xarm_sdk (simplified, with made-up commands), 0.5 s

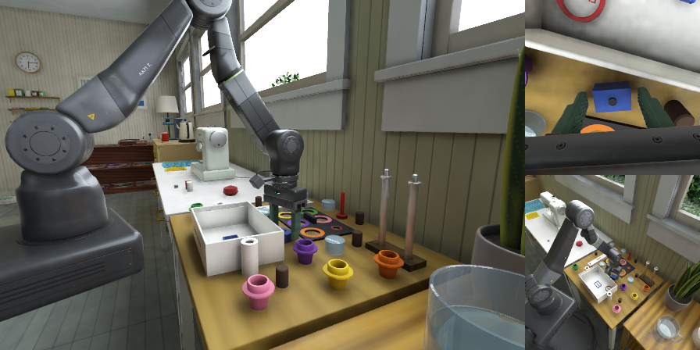R 492 -214 24, 0 0 -100, 1 100 0, 62. Base. Camera 13 -668 298, 65 73 -19, 74 -67 -1
arm.set_servo_cartesian([491.8, -214.2, 24.1, -179.9, -0.1, 179.5])
arm.set_gripper_position(479)
base.move(0.0, 0.0, 0.0)

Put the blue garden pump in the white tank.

arm.set_servo_cartesian([491.5, -214.1, 22.6, -180.0, -0.1, 179.5])
arm.set_gripper_position(279)
base.move(-0.1, 0.2, 0.0)
